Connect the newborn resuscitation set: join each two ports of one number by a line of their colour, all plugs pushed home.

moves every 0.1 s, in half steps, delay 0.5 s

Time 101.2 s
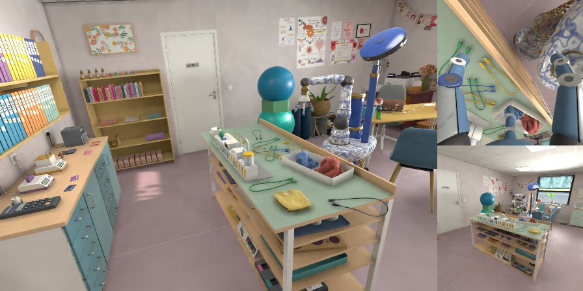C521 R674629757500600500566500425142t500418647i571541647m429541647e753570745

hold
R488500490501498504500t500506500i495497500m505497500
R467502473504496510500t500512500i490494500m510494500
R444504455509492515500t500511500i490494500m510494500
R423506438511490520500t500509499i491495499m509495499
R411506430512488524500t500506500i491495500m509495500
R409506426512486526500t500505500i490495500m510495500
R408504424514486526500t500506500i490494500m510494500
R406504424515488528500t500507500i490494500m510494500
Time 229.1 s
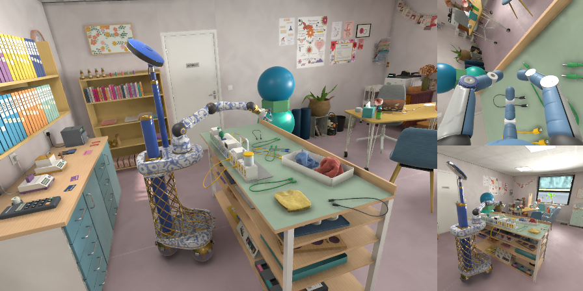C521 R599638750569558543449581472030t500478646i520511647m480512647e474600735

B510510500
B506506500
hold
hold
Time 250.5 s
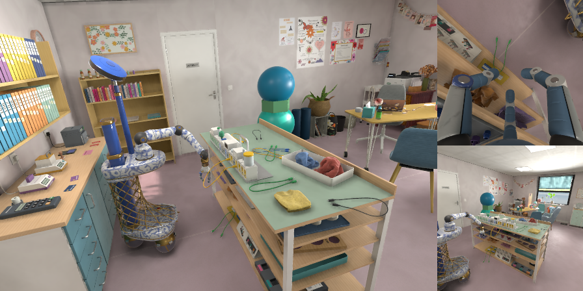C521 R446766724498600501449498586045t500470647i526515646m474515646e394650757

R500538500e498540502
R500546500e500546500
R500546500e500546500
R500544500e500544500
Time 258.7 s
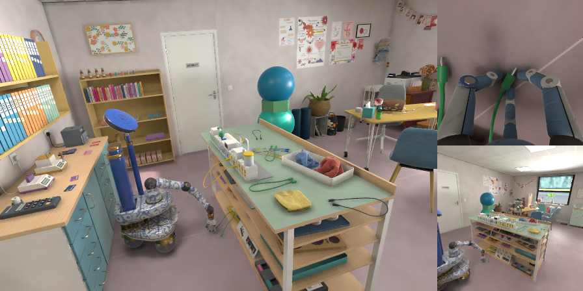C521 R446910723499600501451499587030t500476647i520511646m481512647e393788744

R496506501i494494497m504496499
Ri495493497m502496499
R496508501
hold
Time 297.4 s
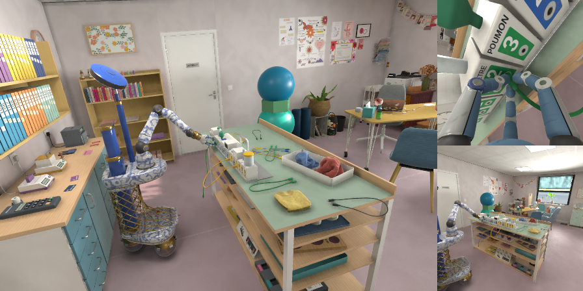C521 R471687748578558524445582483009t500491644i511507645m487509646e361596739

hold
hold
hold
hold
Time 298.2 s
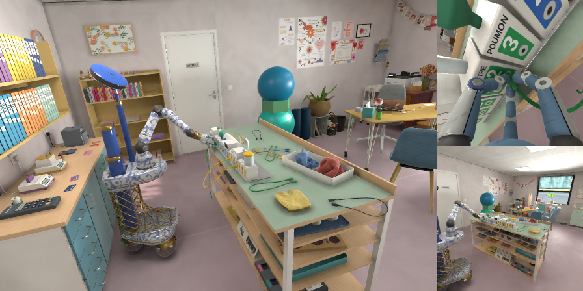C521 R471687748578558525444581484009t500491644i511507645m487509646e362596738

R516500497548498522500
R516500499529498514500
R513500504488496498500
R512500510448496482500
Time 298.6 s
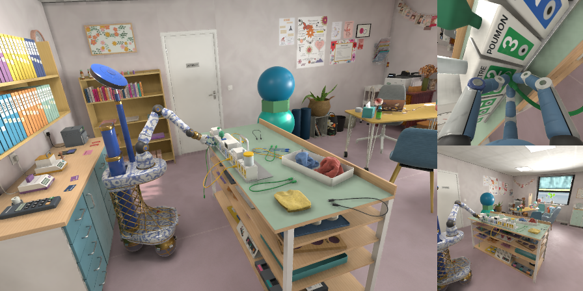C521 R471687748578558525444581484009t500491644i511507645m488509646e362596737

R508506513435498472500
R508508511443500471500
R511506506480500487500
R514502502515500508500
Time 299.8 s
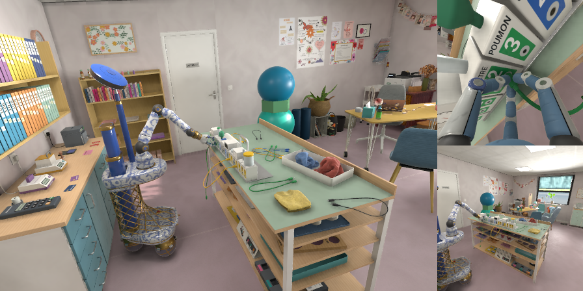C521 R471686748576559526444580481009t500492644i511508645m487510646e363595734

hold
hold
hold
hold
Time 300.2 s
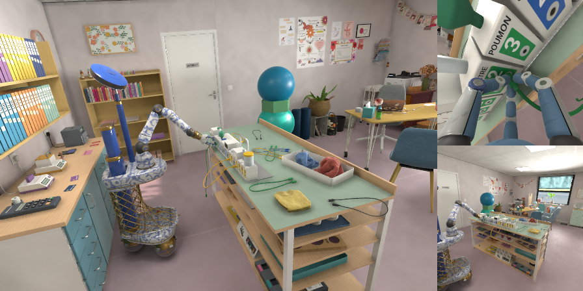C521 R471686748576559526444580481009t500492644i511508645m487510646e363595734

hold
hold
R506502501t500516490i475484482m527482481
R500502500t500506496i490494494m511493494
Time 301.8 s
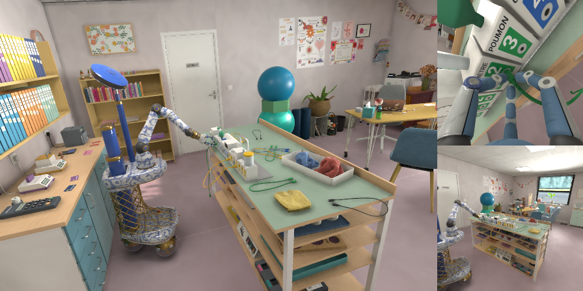C521 R467685747576559527444581481020t500485644i516510646m483512646e360592733

R424560541519526515500
R448592531518526513500
R469610523518526513500
R483616517516528514500
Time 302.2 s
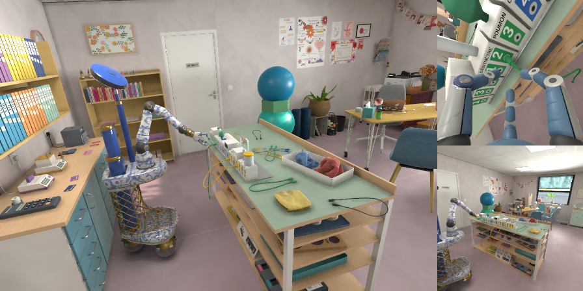C521 R453678747576560525441580488042t500471646i525515647m474515646e346585727

R492618511516528512500
R494618511518526511500
R495618509518526511500
R499616506516528512500
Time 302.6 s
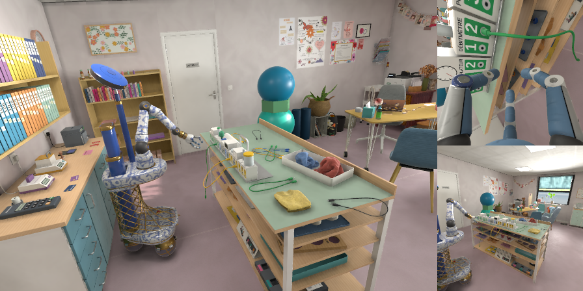C521 R436690755574565519433574510044t500470646i526515647m474515646e337588738

R500616502516528510500e554584544
R500616498518528509500e556586533
R503616493518528509500e553590526
R504616487516528510500e552594518
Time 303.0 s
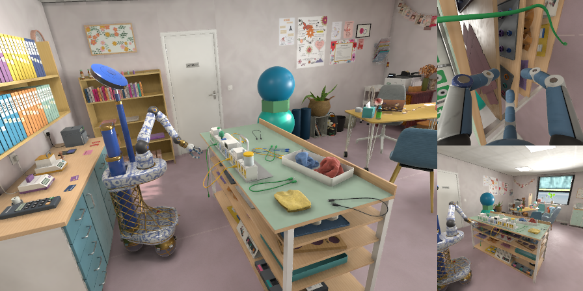C521 R433716757571569512432565534044t500470646i526515647m474515646e346604758

R507614481515528508500e554592507
R508612474515528506500e556592497
R511612470515528506500e555592489
R513610465515530506500
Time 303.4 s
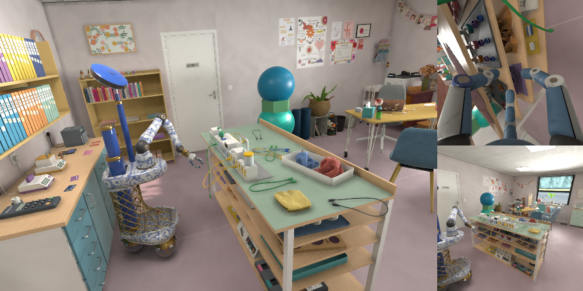C521 R433742757568573505438554557044t500470646i526515647m474515646e357623769

R512608464513530506500
R511600466513526506500
R510576474511520504500
R505552483507514503500
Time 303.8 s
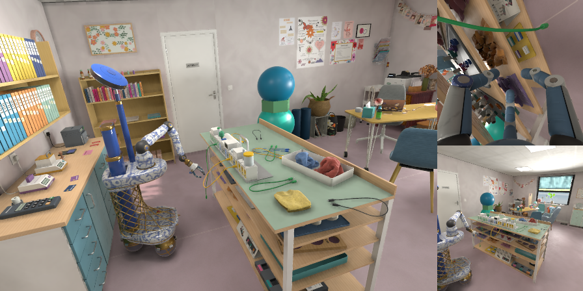C521 R434768753565576499450543575044t500470646i526515647m474515646e369644771

R503526491504508501500
hold
R500498500
hold
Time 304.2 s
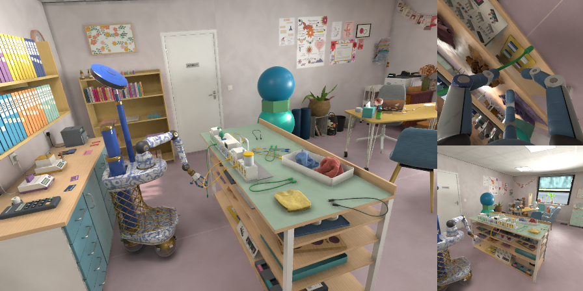C521 R437792745561579492468533589044t500470646i526515647m474515646e378665767

hold
R500502500
R500514500e504512497
R500530500e505528495
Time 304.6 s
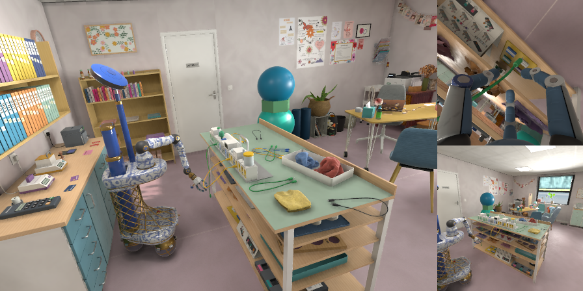C521 R437799743559580491474530592044t500470646i526515647m474515646e380672765

R500538500e502536498
R500534500e500534500
R500520500e498520502
hold
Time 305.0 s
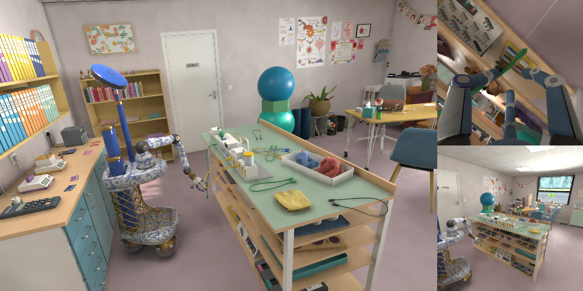C521 R437799743559580491474530592044t500470646i526515647m474515646e380672765

hold
hold
hold
hold
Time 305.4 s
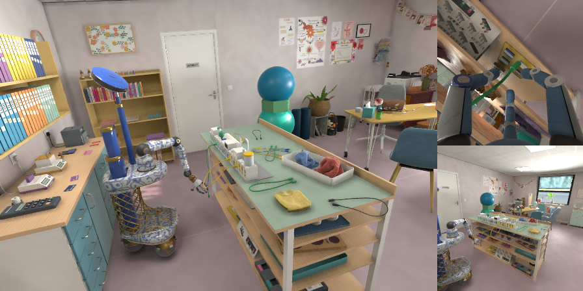C521 R437807743559580491474530592044t500470646i526515647m474515646e381679764

hold
hold
hold
hold
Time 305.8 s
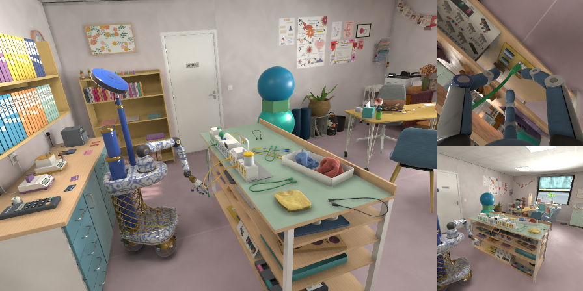C521 R437808743559580491474530592044t500470646i526515647m474515646e381679764

hold
hold
R490506491504498512500
R483514485508498521500
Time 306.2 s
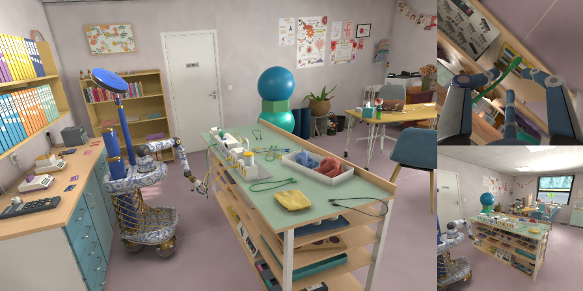C521 R437808743559580491474530592044t500470646i526515647m474515646e381680764

R496526487505500515500
R511534494503500508500
R512524498
hold
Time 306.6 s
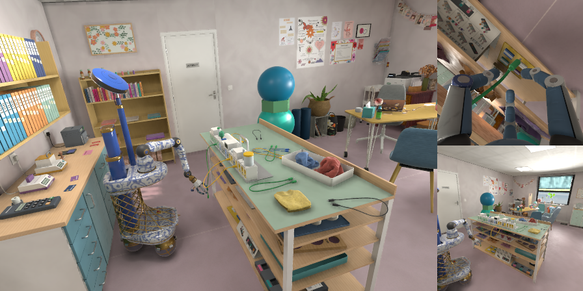C521 R437808743559580491474530592044t500470646i526515647m474515646e381680764

hold
hold
hold
R511510502t500502501i497498500m502499501
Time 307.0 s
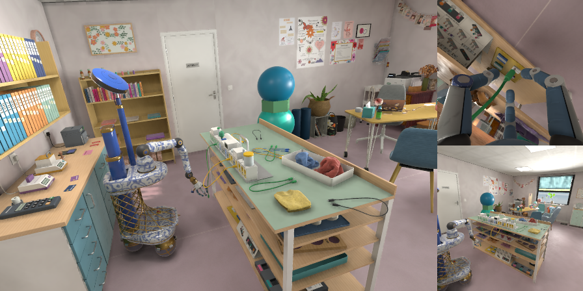C521 R436813741551586495471523593044t500470646i526515647m474515646e388680757

R519520505502500498500t500507501i493496500m506496501
R521522507501500496500t500511500i489493500m510494500
R519518505501500496500t500513500i489493500m512493500
R511510504t500513500i489494500m512493500
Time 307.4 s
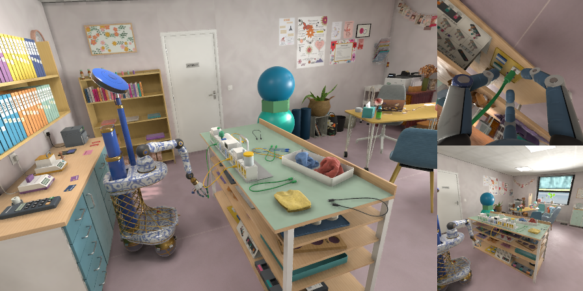C521 R437814741550586495470522593044t500470646i526515647m474515646e388681756

R504504501t500504498i494497497m506497497
Rt500512494i483490490m516491490
Rt500520487i475485480m526484480
Rt500524485i472484477m529483477
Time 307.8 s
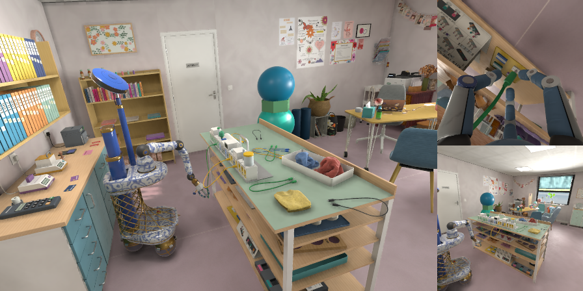C521 R440817742551586495471522593031t500477647i520512647m479512647e388685756

Rt500524485i472484477m530482476
Rt500522487i474486480m527483479
Rt500516491i480489486m521485485
hold
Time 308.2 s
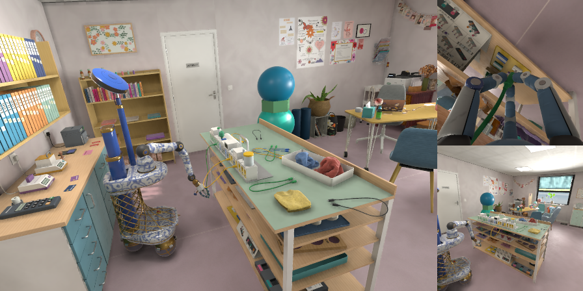C521 R442819742552585496471522593012t500486646i511506646m487508646e388687755

hold
hold
R500494500
R500472500
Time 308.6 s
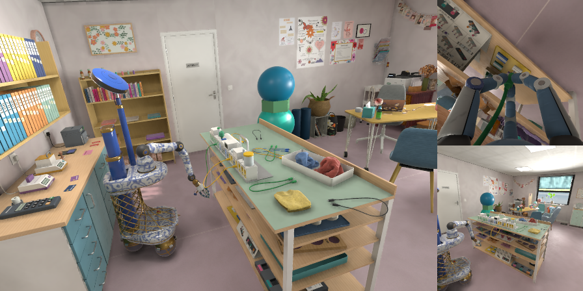C521 R442819742552585496471522593009t500487645i510506645m488508645e388687755

R498446500502502500500
R498416500510514498500
R496394499520530499500t500519489i477487483m524483482
R493382497528544499500t500522487i474486480m526481479e521376466
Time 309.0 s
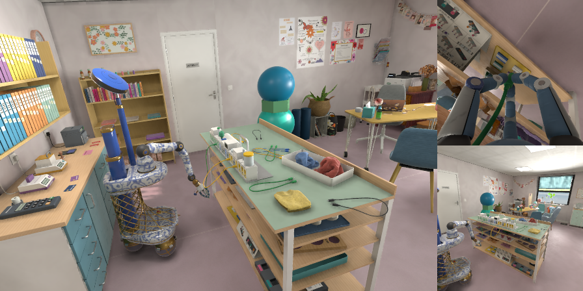C521 R442819742552585496471522593010t500487645i510506645m488508646e388687755

R493378497532552499500t500524485i471484477m529480476e515368453
R493376497536554498500e502372451
R491376497538556498500i472484477e490376449
R490376502538554498500e481382444
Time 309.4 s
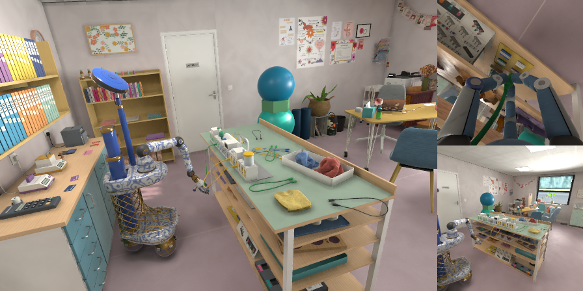C521 R442807743553585496475519595010t500487645i510506645m488508646e390676756

R490376504538550496500e470388442
R493378507539548493500
R492378511539548492500
R490378516541546491500m529479476
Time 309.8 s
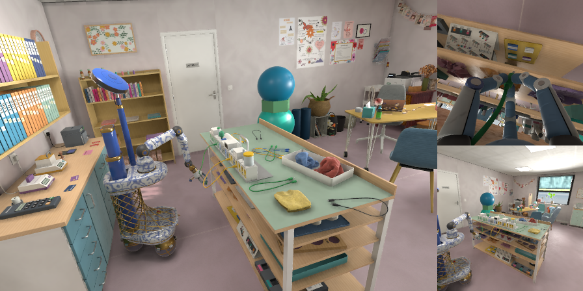C521 R440777743553585498516493598009t500487645i509506645m488507645e392648747

R491378522541544491500
R492380524541540491500
R490382528541538491500
R491382530543538489500
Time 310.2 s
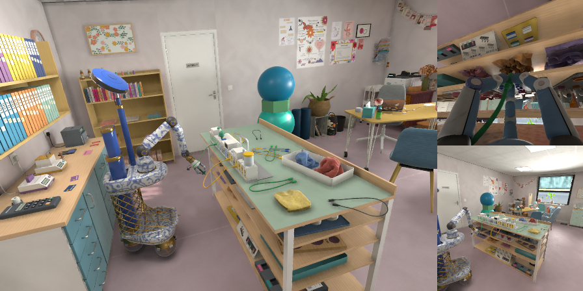C521 R438750744557582501549465580009t500487645i509505645m488507645e386623735

R491382532543536489500
R495382531543534489500
R502384534543532489500
R514388538544532487500
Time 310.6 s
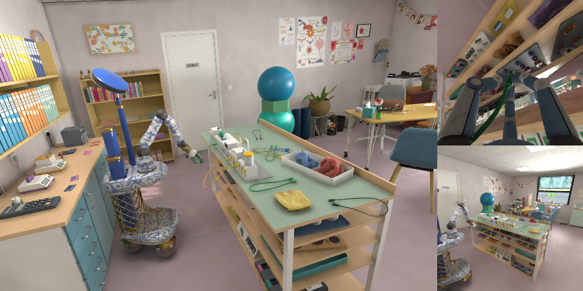C521 R436724749563577506566442547009t500487645i509505645m488507646e370604726

R531398541546530486500
R555432540548530486500
R577468534550532486500m529479475
R578500530546528486500
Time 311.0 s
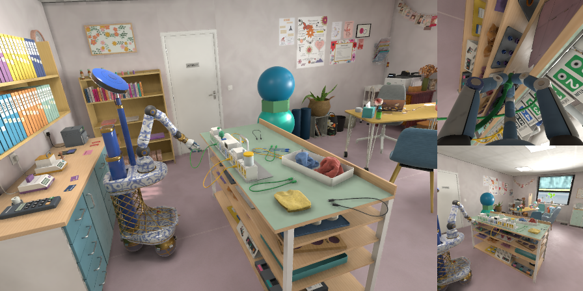C521 R435698756572569511568427506009t500487645i509506645m487507646e352593718

R564522522538524488500e573532524
R538540512523514492500
R515546504
R500530500502500498500
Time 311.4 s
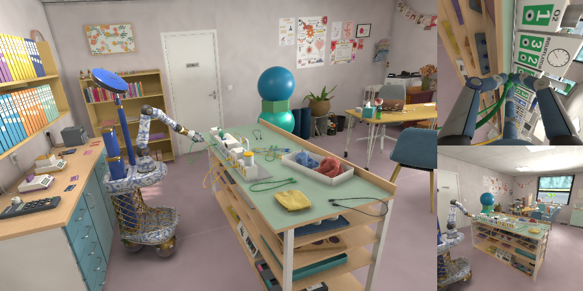C521 R444679765581556515557426464009t500487645i509506645m487507646e345590715

Rt499524484i473484478m529479475
hold
hold
hold
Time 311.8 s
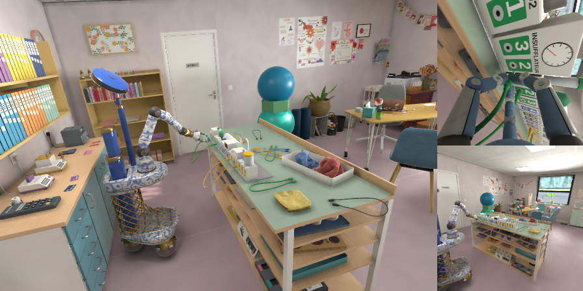C521 R456684769587547514545435439009t500487645i509506645m487507646e359596720

hold
hold
hold
R500500500
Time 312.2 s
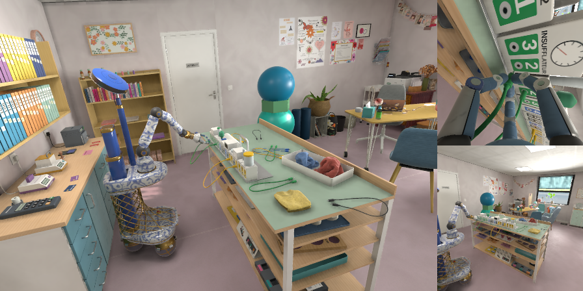C521 R456687769587546514545435439009t500487645i509506645m487507646e362598721

Rt499525484i474484478
hold
Rt499524485i474484479
hold
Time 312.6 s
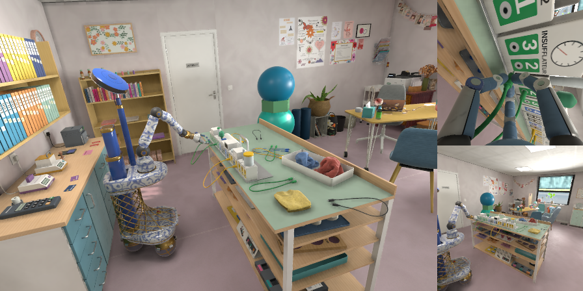C521 R456687769587546514545434439009t500487645i509506645m487507646e362598721

hold
Rt499524484m529478474
hold
hold
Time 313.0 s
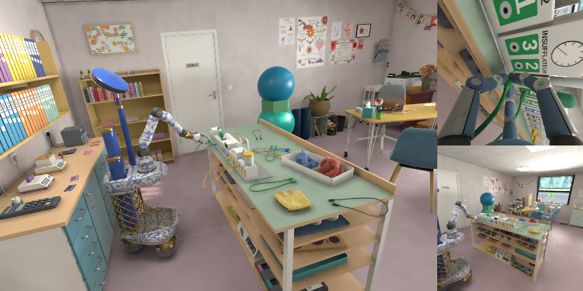C521 R456687769587546514545434439009t500487645i509506645m487507646e362598722

hold
R511502502502496489500
R519502507507494481500
R519502507512496486500t499524485i475485480
R515498504514498498500t499524485m530479474
R511498502519498505500t499525484
